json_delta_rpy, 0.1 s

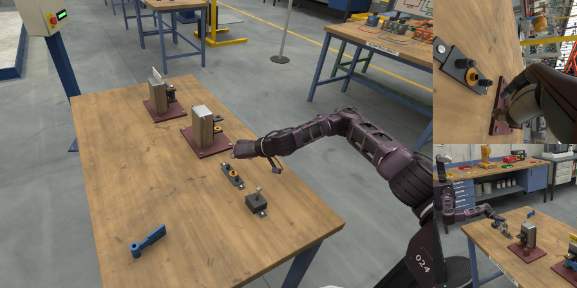R 396 -519 61, 0 -62 -78, 99 -12 9, 10, tips 12 23 105, 13 55 105, 6 36 62, -8 34 55, -18 33 50. Base. Camera 637 127 681, -18 -75 -64, -98 21 3

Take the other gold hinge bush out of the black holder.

{"arm": {"position": {"x": 4.3, "y": 10.1, "z": -2.6}, "rotation": {"roll": -2.2, "pitch": 1.3, "yaw": 3.0}}}
